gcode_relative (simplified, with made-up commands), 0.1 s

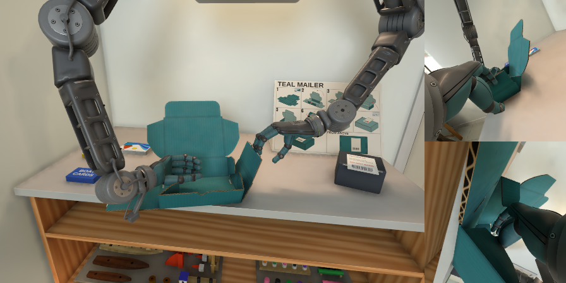R 150 -105 57, -31 94 -12, -95 -31 1, 10, tips 15 35 123, 21 60 125, 4 61 125, -13 63 122. L 74 89 101, 12 -49 -86, -20 84 -51, 54, tips 15 -13 125, 21 -81 125, 4 -83 126, -12 -81 121. Base. Camera 738 14 387, -92 -12 -36, -14 99 2

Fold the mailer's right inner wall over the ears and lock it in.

T1 G91 G1 X0.0 Y0.0 Z0.0 A0.0 B0.0 C0.0 S11.8
T1 M100 (thumb) -0.3 -1.4 0.0
T2 G91 G1 X2.5 Y-10.1 Z-5.8 A0.0 B0.0 C0.0 S54.9
